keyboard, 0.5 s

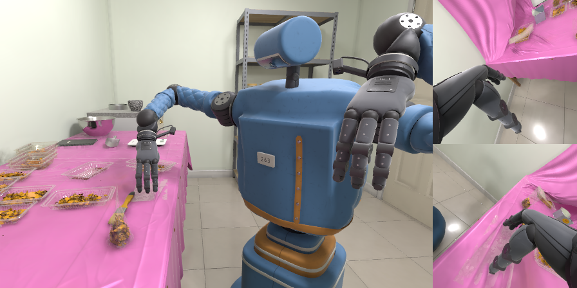R -206 306 785, 0 100 0, 17 0 -98, 93, tips 17 -9 123, 28 100 125, 6 102 125, -18 103 121. L 216 111 367, 1 100 0, 64 0 77, 96, tips 17 13 122, 29 -106 123, 6 -107 125, -18 -107 121. Camera 335, 0 22 98, 100 -1 0

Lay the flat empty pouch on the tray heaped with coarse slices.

R> f15
